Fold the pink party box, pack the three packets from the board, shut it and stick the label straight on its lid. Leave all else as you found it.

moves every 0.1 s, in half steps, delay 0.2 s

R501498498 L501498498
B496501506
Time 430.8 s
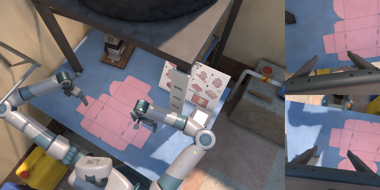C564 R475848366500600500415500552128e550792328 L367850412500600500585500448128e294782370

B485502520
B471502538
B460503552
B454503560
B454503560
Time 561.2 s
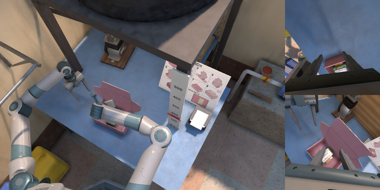C564 R422830399498585553593483531060e499776325 L376858427521596481560503580084e304805378

R530434519486454492500 L539496544496470499500
R538440527486454492500 L521498522
R542452537486454490500
R542460543488454490500
R542470549488454490500
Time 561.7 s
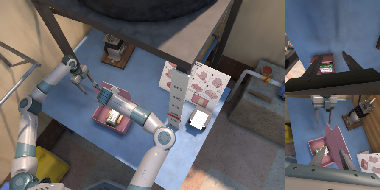C564 R427817403488590542578482560060e501771323 L384858436525595482543506590084e315804380

R545476554488454490500
R544480558486456490500
R541484555488458490500
R527490537492470492500
R514494516497484495500
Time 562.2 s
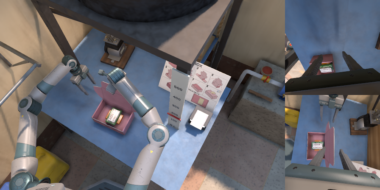C564 R436812414483595527552486584060e494770326 L384858436526595482543505590084e314804380

R506496502
hold
hold
hold
hold
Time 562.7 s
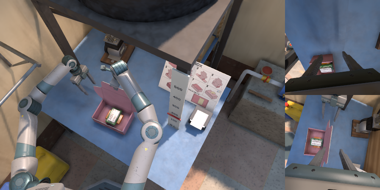C564 R439811418483596523543487589060e487769329 L384858436526595482543505590084e314804380

L503496497
hold
hold
hold
hold
L532498482496500493500
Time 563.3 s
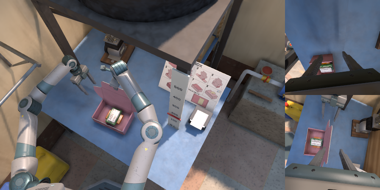C564 R439811418483596523543486589060e487769329 L384857436526595482543505590084e315804380

L564500466490498485500e522514502
L590502455488498478500
L595500452486498477500
L595498452486498475500
L590498453486498477500
L563500462493498481500
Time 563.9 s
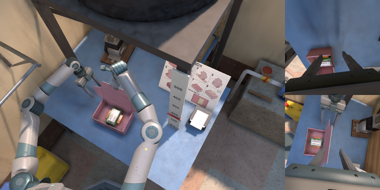C564 R439811418483596523543486589060e487769329 L398858429537590476543507590084e319808381

L533498472499500487460
L508498479506500493460
R499500498 L500496484507500496460
R501510502 L499498483507500496460
R502526509502500501500 L500498484507500496460
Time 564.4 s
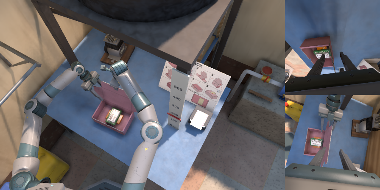C564 R439811418483596523543486589060e487769329 L408858423546585473543505590049e318812380

R502546509
R498558499
R486550467
R474534439
R467532424
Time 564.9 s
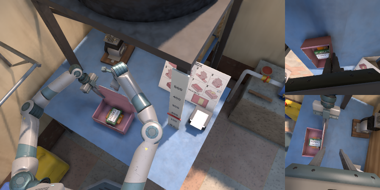C564 R438819420483596523543486589060e489774329 L408858421548585477543500590003e313814379

R468546429
R474568445
R484580462
R493570479
R499546489
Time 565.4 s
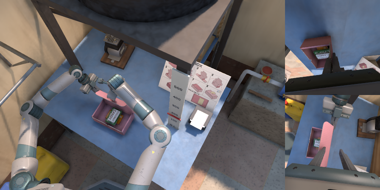C564 R432826407483595524543485589059e497778326 L408858420548585478544498590003e313814379

R498506491
R500474494
R510450503
R524438511500500500511
R537436517
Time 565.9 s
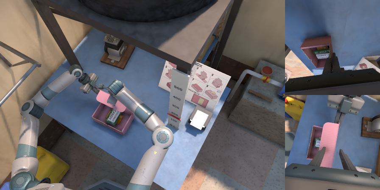C564 R432833405483596524543486589059e499781326 L408858420548585477544499590003e313814379

R547442517
R567462513
R589484508501500498526 L501498496
R607502503
R614514501499500498500
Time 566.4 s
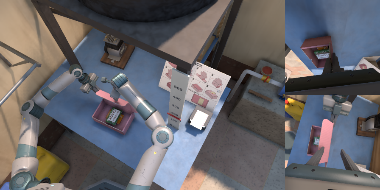C564 R439822408483596524543486589070e500776325 L408858421548585477543500590003e313814379

R612524500
R602536498
R587552495503500505500
R572566495506498510500
R552578494508498515500
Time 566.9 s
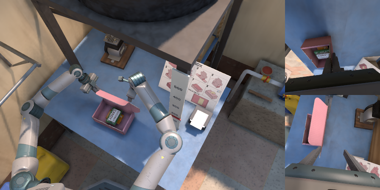C564 R464826409483596523543486589096e512781317 L408858420548585477543500590003e313814379

R535586493508498515500
R519588493507498512500
R510584494
R502578494
R493570490501500504500
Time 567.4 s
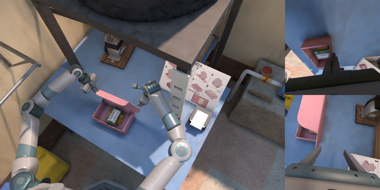C564 R473842409475593527543486589096e520792312 L408858420548585477543500590003e313814379

R480548469504500507500
R467528449505498512500e533532464
R454510441501498517500e530522467
R442508448495498524500
R430510470490498528500
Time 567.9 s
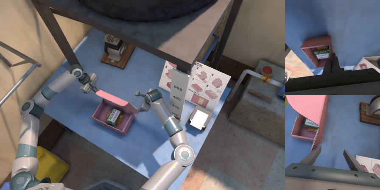C564 R471855405470591529543486589096e525801307 L408858420548585477544500590003e313814379

R422510490489498530500
R422506511492498523500
R430502526
R435498523
R440496514502502501460
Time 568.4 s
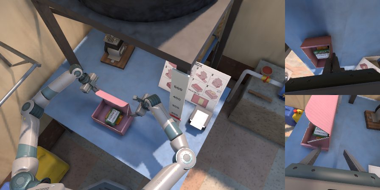C564 R456858400453585523543499590096e523808308 L408858420547585476544500590003e313814379

R455496504502502501460
R471496500502500501460
R486496498500500500460
R490498497500500500460
R495498496500500500483
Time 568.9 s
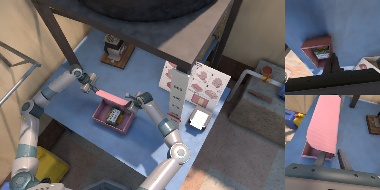C564 R446857402452585523543500590042e519808312 L408858421548585477543500590003e313814379

R496498499
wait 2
R498498499502502501500 L498498499
L486496504500500500527
L450496521
L411494542500500500540e470486496
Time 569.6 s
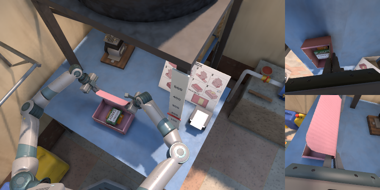C564 R445857402452585522543500590008e518807313 L408858421548585477543500590003e313814379

L389494554498500499540
L395492562502500501500
L433490568512498508500
L476488576525498515526
L515486579531498521500
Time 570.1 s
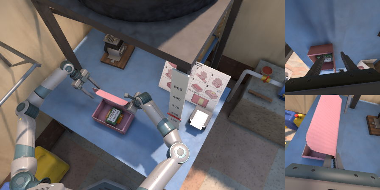C564 R445857402452585523543500590008e519808312 L391857429548585477544500590070e307811378

L538486571534498520500
L559490542523498508500
L568494502509500496500
L546498463497502489500e502514499
L514500437490502485500e463520492
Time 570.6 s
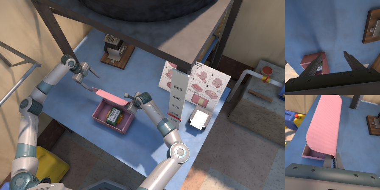C564 R445857402452585523543500590008e519808312 L392855445539592494543488589096e316806380

L506504419483502487500
L513506416476500489500
L533506420474498490500
L549506429475498493500
L561502445
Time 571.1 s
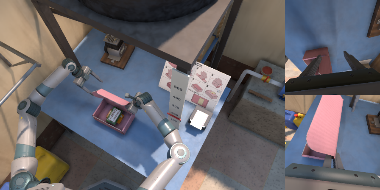C564 R445857402453585523544500590008e519807312 L397856432545588484545493589096e310810379

L568498459
L560498463
L549498460498498499460
L531498465498498499460
L517498476498498499460
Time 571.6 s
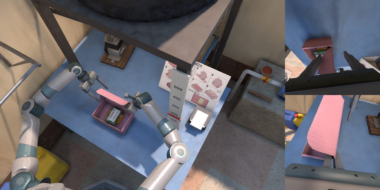C564 R445857402452585523543500590008e519807312 L409857422547585477544500590096e315813379

L508498486500500500460
L507498490501500498460
L505498491501500498490
L502498494500500500493
L501498496500500500492
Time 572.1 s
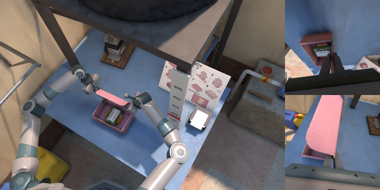C564 R445857402452585523543500590008e519808312 L412857418547585477544500590015e315813379

L501498496500500500493
hold
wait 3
R500498494 L497498495
R501498490500502500510 L494498492500498500509
R503498482 L486498492
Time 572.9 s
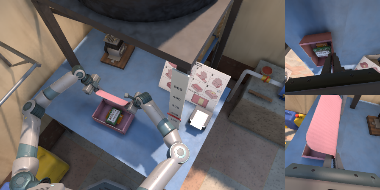C564 R445857402452585523543500590008e519808312 L412857418548585476544500590009e315814379

R509498476500502500513 L476498491500498500514
R521498469 L464498496
R531496463500500500511 L456496500500500500510
R544494462 L445494510
R554488463500500500503 L441488519500500500503e471488494
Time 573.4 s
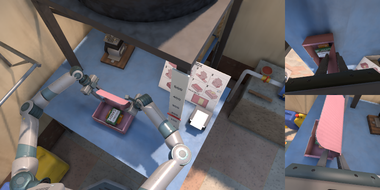C564 R447857398452585523544500590042e523808308 L407857417548585477543500590042e310814378

R567476467499500496500 L433476531
R572460473498500491495 L438468543501500498495
R554436486494500484500 L470482554496500491500
R527420499489500478540 L508508560492500483470
R504408509487500473540 L541532553488500478500
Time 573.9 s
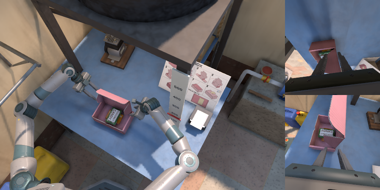C564 R458854392454586523544499590042e529806301 L396854422548585477543500590040e305811377

R496404515485500473535 L553542542486500475500
R489406518485500471500 L560544517486504477500
R482410520485500471500 L564546495485508479490
R467418528495500474500e417416560 L569548470483510481500
R454424537505502476490 L571550456480512482500
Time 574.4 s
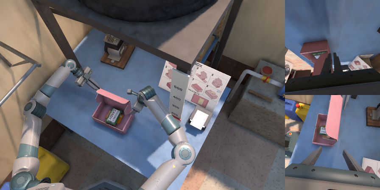C564 R460834394472595514543499590090e518785313 L403860433561573468545502589000e322817380

R439432547512502479500 L570548443480512484500
R430438551516502480500 L569542438482512484500
R426446556519502478500 L566536435487508488500
R426456556517502478500 L559530440
R428466557510502478500 L540520455e502524492
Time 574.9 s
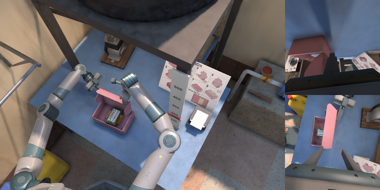C564 R451820402487598517544490590080e505773321 L416870424565560454552508585000e334825379

R432478556505504476482
R436490557503504476500
R442496552502504478500 L501496496
R461500535500504484500
hold
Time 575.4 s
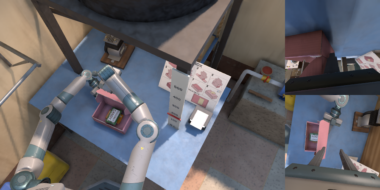C564 R435814415504597523542477588062e480765330 L424874417566557451554509584000e334830377

R498498501
hold
hold
R485520487 L499498498
R470540475
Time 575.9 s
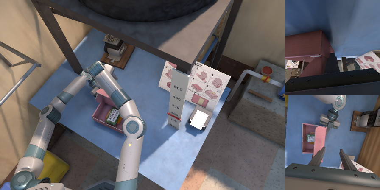C564 R430814420511597523542474587062e468764333 L424874417566557451554509584000e334830377

R464552459 L499500498
R467548449 L499498498
R471544440
R472540436
R470542431497500503500
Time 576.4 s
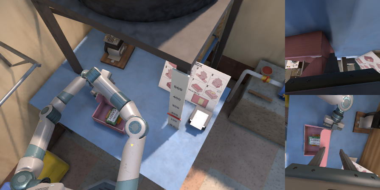C564 R424823413512596524542474587062e473767333 L424875417566556451554509584000e334830377

R468544429495500503500
R466550428
R468556431496500501500
R469566433495500503500
R472578438495500503500
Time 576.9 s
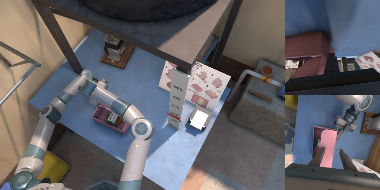C564 R418831401510597522543475587062e478770333 L424874417566556451554509584000e334830377

R480592453495500503500
R488596470
R497592489498500501500
R503578503
R506560508505500497500
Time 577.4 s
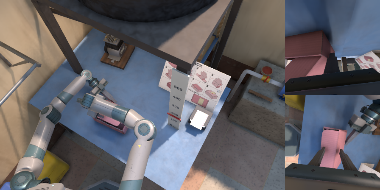C564 R412850389509598519543479588062e480781334 L424874417566556451554509584000e334830377

R505544505515500492500
R502532499520500489500
R500528494519500491500
R498524491514500494500
R497522489
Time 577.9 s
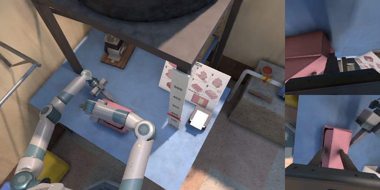C564 R413862390513596526542471586063e480786335 L424874417567557451554508584000e334830377

R497518489495500503500
R499514489483498508500
R499514489471500515500
R498514491464500519500
R498516491461500520500
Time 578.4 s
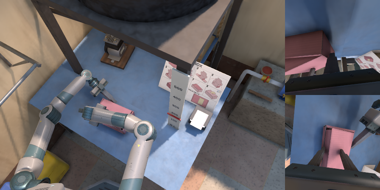C564 R412866388512596525542472586062e480789335 L424874417566557451554508584000e334830377

R498518493461500520500
R498516493464500519500
R499514496466500517500
R501508496476500512500
R501506496
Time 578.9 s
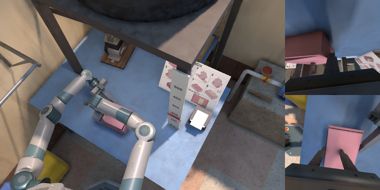C564 R411870387499600498544503590062e479796336 L424874417566557451554509584000e334830377

R501506496
hold
hold
R500468494 L495464511
R502436486497502503463 L486432521501500502500
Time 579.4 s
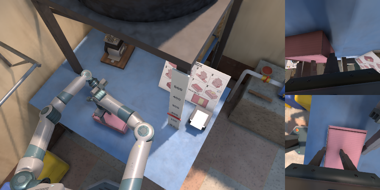C564 R411870387495599490544511589061e478798336 L424874417566557451554508584000e334830377

R522428467499512512500 L473418513511498513500
R549450443498522520500 L461432491518496526500
R573476431499532527500 L451448474523496536500
R584486430498534531500e653526423 L447458468527496539500
R586488437499536533500 L440464469527496539500
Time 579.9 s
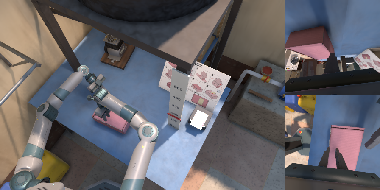C564 R416861381487599491550514586024e492795330 L419863419562565456552508585000e325821379

R589488442499536533500 L434470469527496537500
R592488447498536531500 L428478467525496536500
R597490452498536531500 L426482467525496538500
R599490459498536531500 L427486465525494538500
R600492464498536531500 L427488465527494539500e462454495
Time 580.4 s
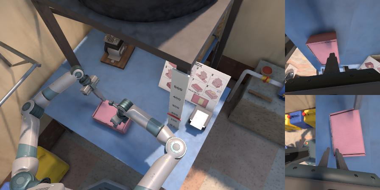C564 R435858369464593497566528570024e523801309 L405856412541587473547505588000e310811379

R602490469498536531500 L429484463527496539500e468454495
R601490472500534531500 L436480463525496536500e484452500
R604492477500534531500 L456482473516498525500
R605494480500534531500 L477488485
R606494484498536531500
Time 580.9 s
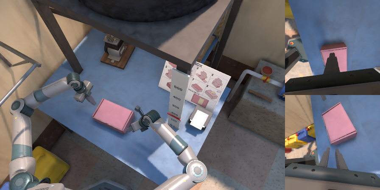C564 R454857363446584507573543553024e539807288 L392854406518598491543500590000e303803377

R608494487498536531500e539514391 L497498497499500502500
R607494489500536529500e531514399
R608496491500536529500e524512407 L499498498
R608496491500536529500
R610498494500536531500
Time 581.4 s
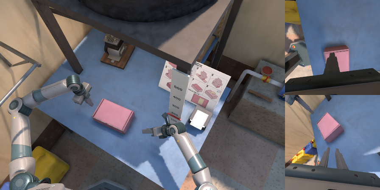C564 R477856360432570523573560533024e549812263 L389852404512599495543500590000e302801377

R610498494500536531500
R611500496500536531500
R611498496498536529500
R611500496498536529500
R611500496500536529500
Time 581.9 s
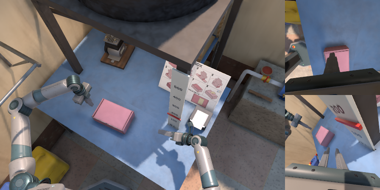C564 R504855358426552543562578512024e552816242 L389852404512599495543500590000e302801377

R613502497500536529500
R614502495500536529500
R614502495500536529500
R614502495500536531500
R616504495500536531500
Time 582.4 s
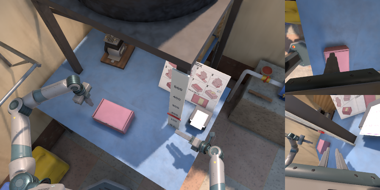C564 R528856358431536562544590497024e552818234 L389852404512599495543500590000e302801377

R616504495500536531500
R616506493500538529500
R616506493500538529500e497510497
R610506494499536527500e497512503
R576502494499524518500
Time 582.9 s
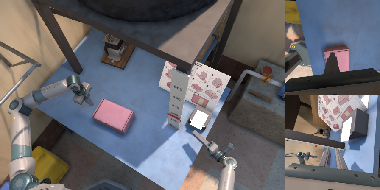C564 R554857357443522579521597488024e552822231 L389852404512599495543500590000e303801377

R538500496
R509498498
R498498499500502500500
hold
hold
